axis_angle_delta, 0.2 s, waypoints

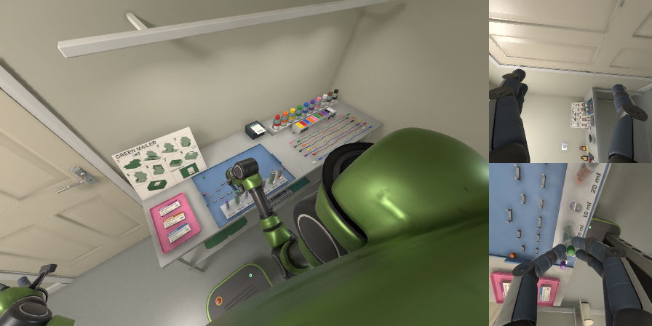R 457 -233 161, -7 -2 -100, -93 -35 7, 10, tips 0 -15 145, 12 10 144, -12 15 147. L 467 483 388, 83 56 0, 0 0 -100, 126, tips 0 75 145, 12 -74 147, -12 -74 147. Base. Head -33 52. Camera 95 -41 899, 52 -34 -78, -55 -84 0

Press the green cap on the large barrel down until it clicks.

right position: 0.0 0.0 0.0; gripper: 1.5; thumb: 0.0 -0.2 0.0; index: 0.0 0.4 0.2; middle: 0.0 0.1 0.0
left position: 0.0 0.0 0.0
base: 0.0 0.0 0.0
